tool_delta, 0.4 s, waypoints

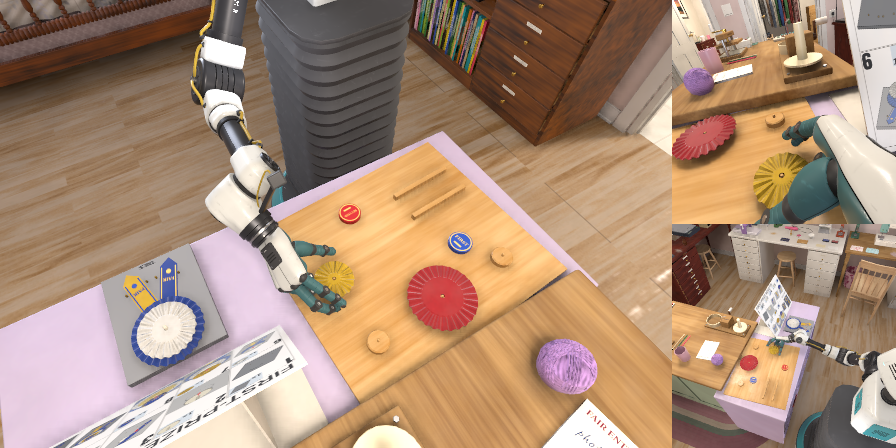R -18 659 320, 77 64 4, 12 -9 -99, 96, tips 15 -10 124, 23 103 125, 6 103 125, -10 40 67, -21 39 59. Base. Camera 693, -2 84 55, 100 2 0

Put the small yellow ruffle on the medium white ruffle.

R500500501500500500477t500513500i500488500m500487500r500500500l500500500 B500500500
